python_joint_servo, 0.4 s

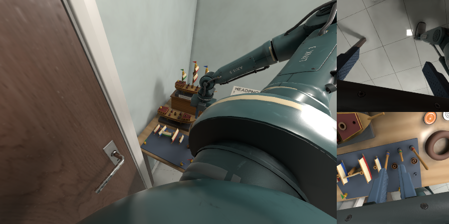R joints 20 121 -55 121 -76 49 -100, 244 -500 207, 1 0 -100, -96 -26 0, 19. L joints 82 132 -136 136 50 -53 16, 76 426 76, -1 2 -100, -1 -100 -1, 110. Torso joints 490. Base. Head -49 41. Camera 85 -63 626, 49 -57 -66, -75 -66 0
right.servo_j([0.341, 2.115, -0.959, 2.107, -1.332, 0.856, -1.740])
right.gripper.move(0.019)
left.servo_j([1.428, 2.302, -2.374, 2.371, 0.873, -0.923, 0.273])
left.gripper.move(0.110)
torso.move(0.490)
base.move(0.000, 0.000, 0.000)
head.move(-0.854, 0.722)

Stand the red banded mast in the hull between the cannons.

right.servo_j([0.428, 2.282, -1.198, 2.235, -1.310, 0.718, -1.851])
left.servo_j([1.429, 2.300, -2.373, 2.373, 0.873, -0.926, 0.275])
